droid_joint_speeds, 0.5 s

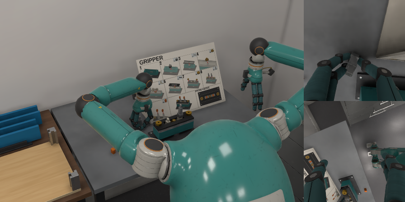R joints 101 109 -38 130 124 -103 -114, 337 -313 188, -1 0 -100, -98 18 1, 126, tips 0 -75 146, 12 74 147, -12 74 147. L joints 118 55 -81 99 -85 88 -14, 522 110 19, -1 7 -100, 11 -99 -7, 5, tips 0 13 145, 12 -16 147, -12 -2 144. Torso joints 344. Base. Camera -696 543 1060, 76 -30 -57, -37 -93 0

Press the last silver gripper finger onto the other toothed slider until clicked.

[0.00, 0.00, 0.00, 0.00, 0.00, 0.00, 0.00, 0.00, 0.000, 0.000, 0.000, 0.000, 0.000, 0.000, 0.000, 0.000, 0.000, 0.22, -0.07, 0.07, -0.06, 0.10, 0.16, -0.64, 1.00, 0.000, 0.000, 0.000, 0.000, 0.000, 0.000, 0.000, 0.000, 0.000, 0.000, 0.000, 0.000, 0.000]
